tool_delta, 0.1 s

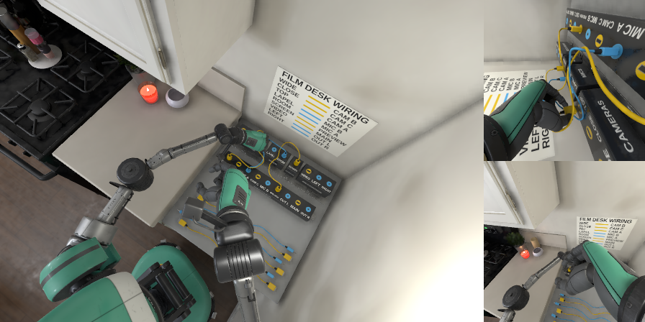R -32 519 156, -56 74 37, 55 0 84, 16, tips 15 25 124, 15 69 125, 6 43 74, -10 40 66, -22 39 59. L 168 928 455, 45 67 59, -83 7 56, 7, tips 16 -31 124, 15 -61 126, 7 -45 63, -10 -43 56, -22 -42 50. Base. Camera 1028, 8 93 36, 100 -8 0

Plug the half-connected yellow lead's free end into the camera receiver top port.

R500500500500500500501t500500500i500500500m500500500r500500500l500500500 L502500501500500500493t501484495i503517494m500500500r500501500l500500500 B500500500
